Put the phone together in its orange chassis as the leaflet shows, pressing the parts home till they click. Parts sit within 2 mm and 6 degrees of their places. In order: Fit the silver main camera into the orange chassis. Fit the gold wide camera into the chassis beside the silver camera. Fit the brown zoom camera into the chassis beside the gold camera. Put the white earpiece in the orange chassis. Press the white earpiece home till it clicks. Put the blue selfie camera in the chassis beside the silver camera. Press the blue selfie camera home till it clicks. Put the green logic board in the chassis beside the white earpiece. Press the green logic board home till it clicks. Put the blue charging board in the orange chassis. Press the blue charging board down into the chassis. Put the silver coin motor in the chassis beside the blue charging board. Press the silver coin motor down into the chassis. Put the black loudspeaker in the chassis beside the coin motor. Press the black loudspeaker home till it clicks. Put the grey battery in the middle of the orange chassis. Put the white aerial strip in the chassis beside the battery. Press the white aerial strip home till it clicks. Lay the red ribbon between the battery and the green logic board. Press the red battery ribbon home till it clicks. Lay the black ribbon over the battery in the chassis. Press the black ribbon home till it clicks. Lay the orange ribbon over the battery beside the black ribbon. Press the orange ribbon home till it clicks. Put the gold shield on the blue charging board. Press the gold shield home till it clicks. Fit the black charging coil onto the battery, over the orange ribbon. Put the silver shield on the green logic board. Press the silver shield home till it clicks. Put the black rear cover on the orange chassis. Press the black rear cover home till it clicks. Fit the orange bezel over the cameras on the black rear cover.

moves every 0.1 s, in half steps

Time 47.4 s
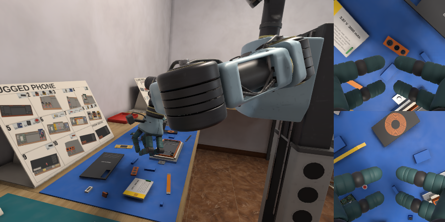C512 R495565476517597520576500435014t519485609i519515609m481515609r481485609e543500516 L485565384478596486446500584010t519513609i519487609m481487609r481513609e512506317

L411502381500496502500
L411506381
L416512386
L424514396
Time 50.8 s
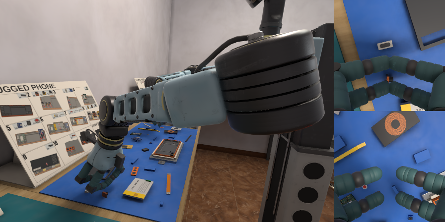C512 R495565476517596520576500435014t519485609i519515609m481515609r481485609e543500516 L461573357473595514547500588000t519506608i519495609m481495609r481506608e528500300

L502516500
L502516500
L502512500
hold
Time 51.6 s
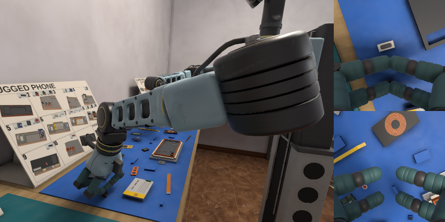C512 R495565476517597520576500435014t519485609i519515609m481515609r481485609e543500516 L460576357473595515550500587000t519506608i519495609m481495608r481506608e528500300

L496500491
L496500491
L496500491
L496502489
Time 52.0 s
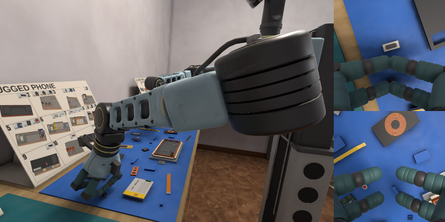C512 R495565476517597520576500435014t519485609i519515609m481515609r481485609e543500516 L459576355473595515549500587000t519506608i519495609m481495609r481506608e528500300

L494504489i500505496r500495497
L496502489i500506496r500494497
L496502491
L496498491
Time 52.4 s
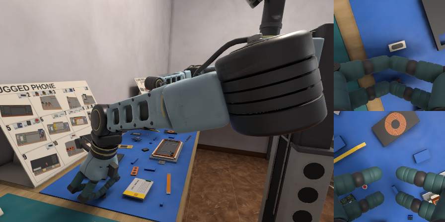C512 R495565476517596520576500435014t519485609i519515609m481515609r481485609e543500516 L458577353474595515549500587000t519506608i519495609m481495609r481506608e528500299

L496492491r500494496
L497484493
L500472498498500500500t500499499i500503497m500503497r500497497
L505464505496500497500t500504500i500497499m500497499r500503499
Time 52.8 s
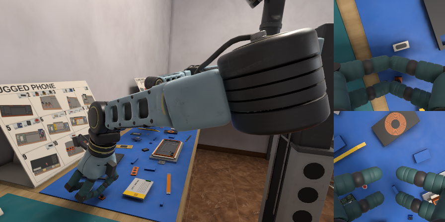C512 R495565476517596520576500435014t519485609i519515609m481515609r481485609e543500516 L458574352474595515550500587000t519506609i519494609m481494609r481506609e529499299

L510460512497500495500t500507500i500493500m500493500r500507500
L513462517497500493500t500506501
L509472516i500495501m500495501r500505501
hold
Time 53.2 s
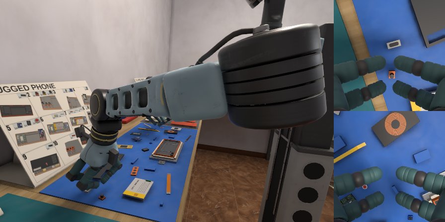C512 R495565476517596520576500435014t519485609i519515609m481515609r481485609e543500516 L459569354476596514549500587008t519513609i519488609m481488609r481512609e528498299

hold
hold
hold
L506514501
L507528503
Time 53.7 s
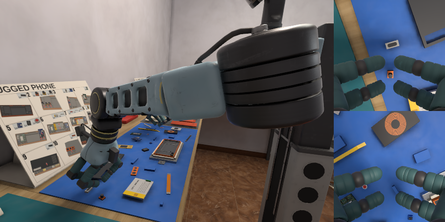C512 R495565476517596520576500435014t519485609i519515609m481515609r481485609e543500516 L459569355477596514550500587009t519513609i519487609m481487609r481513609e528498299

L507540503
L506540503
L504532501
L504522501
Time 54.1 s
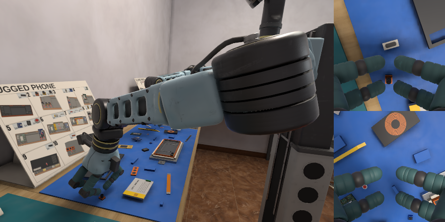C512 R495565476517596520576500435014t519485609i519515609m481515609r481485609e543500516 L460575355477596514550499587009t519513609i519487609m481487609r481513609e527500300

L502512500
hold
hold
Lt500495500i500505500m500505500r500495500
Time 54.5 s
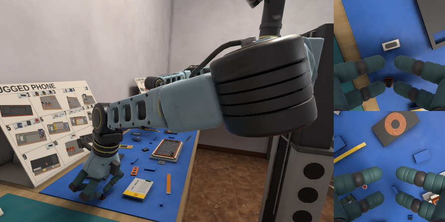C512 R495565476517596520576500435014t519485609i519515609m481515609r481485609e543500516 L460577355477596514550500587009t519513609i519487609m481487609r481513609e527501300

hold
Lt500495500i500505500m500505500r500495500
Lt500495500i500505500m500505500r500495500
Lt500499500i500501500m500501500r500499500
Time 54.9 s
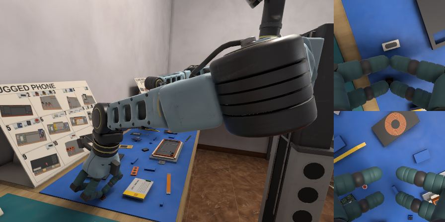C512 R495565476517596520576500435014t519485609i519515609m481515609r481485609e543500516 L460577355477596514550500587000t519508609i519492609m481492609r481509609e527501300

L502492500t500499498i500502498m500502498r500498498
L502486500t500497497i500505496m500505496r500495496
L502476500t500496497i500506496m500506496r500494496
L502470500t500496498
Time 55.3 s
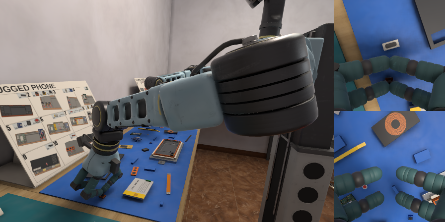C512 R495565476517596520576500435014t519485609i519515609m481515609r481485609e543500516 L460576355477596514550500587000t519506608i519494608m481493609r481507609e527500300

L502466500t500496498i500506496m500507496r500493496
L502466500
L504474503m500507495
hold
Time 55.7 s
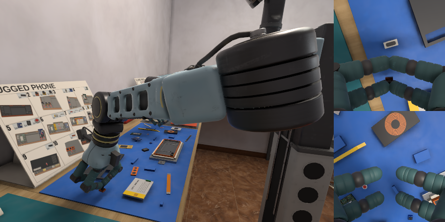C512 R495565476517596520576500435014t519485609i519515609m481515609r481485609e543500516 L460571355476596514550500587000t519505608i519494608m481493610r481507609e528499299

hold
L502496500
hold
hold
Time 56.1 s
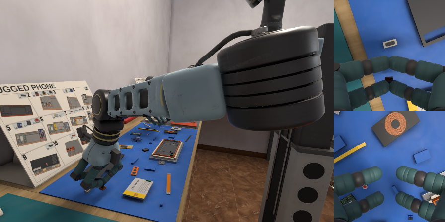C512 R495565476517596520576500435014t519485609i519515609m481515609r481485609e543500516 L460570355477596514550500587000t519505608i519494608m481493610r481507609e528499299

hold
L515490517500498500500
L530482536500496500500
L553476565500494500500
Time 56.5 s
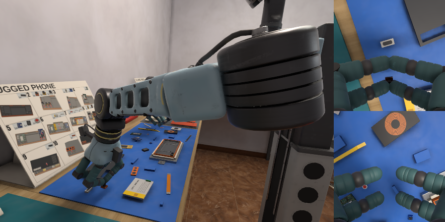C512 R495565476517596520576500435014t519485609i519515609m481515609r481485609e543500516 L461569357476596514549500587000t519505608i519494608m481493610r481507610e528499299

L569474587500492500500
L581478605500490500500
L587482617500490500500
L593488622500488500500e450518547
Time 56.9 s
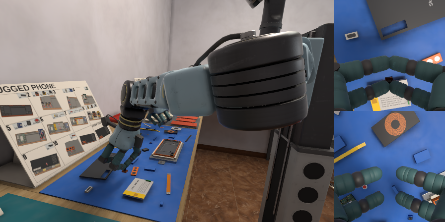C512 R495565476517596520576500435014t519485609i519515609m481515609r481485609e543500516 L472566372476596512545500589000t519505609i519494608m481493610r481507610e525500302

L593490622500488500500e441518562
L595494622500488500500
L595498620500488500500
L595504620500488500500
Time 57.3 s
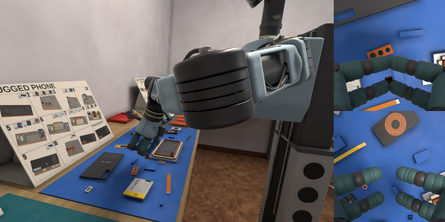C512 R495565476517596520576500435014t519485609i519515609m481515609r481485609e543500516 L486565391475596510539500592000t519505609i519494608m481493610r481507610e516503312

L595508618500490500500
L590512613500490500500
L584514604502490500500
L571518587502492500500
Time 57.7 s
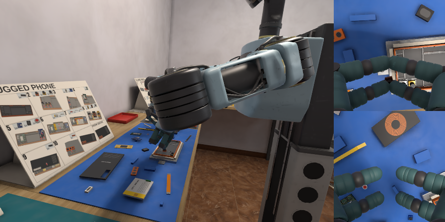C512 R495565476517596520576500435014t519485609i519515609m481515609r481485609e543500516 L500566409474596508533501594000t519505609i519494608m481493610r481507610e507510329

L558520570502494498500
L538516544
L522508525
hold
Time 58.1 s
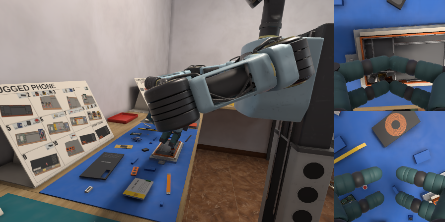C512 R495565476517597520576500435014t519485609i519515609m481515609r481485609e543500516 L507569418474596508530500595000t519505609i519494608m481493610r481507610e505514339

hold
hold
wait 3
L501500496
hold
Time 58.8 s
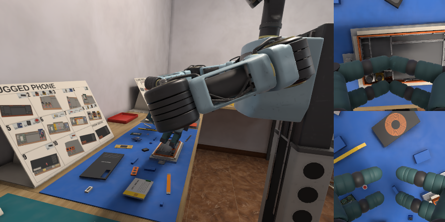C512 R495565476517597520576500435014t519485609i519515609m481515609r481485609e543500516 L507569419474596509531500595000t519505609i519494608m481493610r481507610e505514340

hold
hold
hold
L502502500500510502500
L502504502500518502500
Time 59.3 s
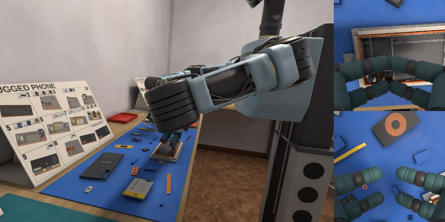C512 R495565476517597520576500435014t519485609i519515609m481515609r481485609e543500516 L507569418474596509531500595000t519505609i519494608m481493610r481507610e505514339

L502510502500522500500
L502514502500520500500
L502518500
L502518500
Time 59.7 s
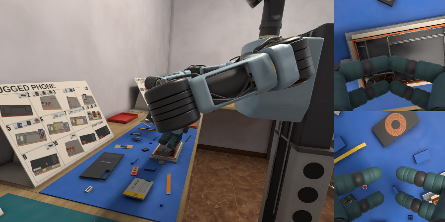C512 R495565476517597520576500435014t519485609i519515609m481515609r481485609e543500516 L507571419475596511541500591000t519505609i519494608m481493610r481507610e505514339

hold
hold
hold
hold
